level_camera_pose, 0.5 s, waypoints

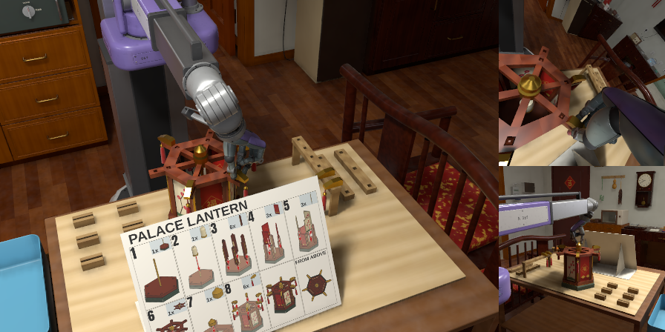R -33 778 923, -10 98 -18, 59 21 78, 9, tips 15 35 124, 22 59 122, 3 58 119, -9 31 78, -18 32 70. Base. Camera 1803, 0 64 77, 100 1 0
R492694481490598482559521578009t500500500i500500500m500500500r500500500l500500500 B500500500

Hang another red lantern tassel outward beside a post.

R492696481490598482559521578000t501520493i499492497m501492496l500501501
